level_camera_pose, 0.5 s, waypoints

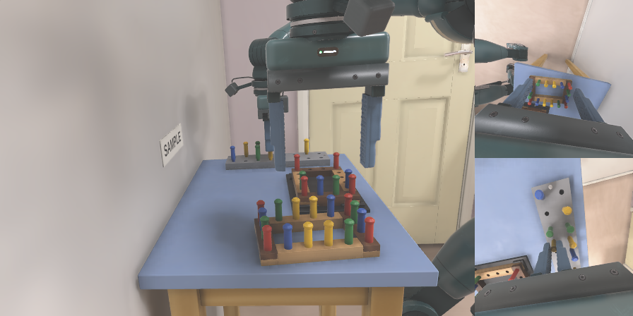R 62 209 786, 0 100 0, 7 0 100, 11. L 84 110 351, 0 100 -1, -100 0 7, 80. Base. Camera 1001, -2 29 96, 100 7 0
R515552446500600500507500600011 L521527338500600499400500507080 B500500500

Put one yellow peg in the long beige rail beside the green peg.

R516545445500600500507500600000 L521528338500600499400500507080
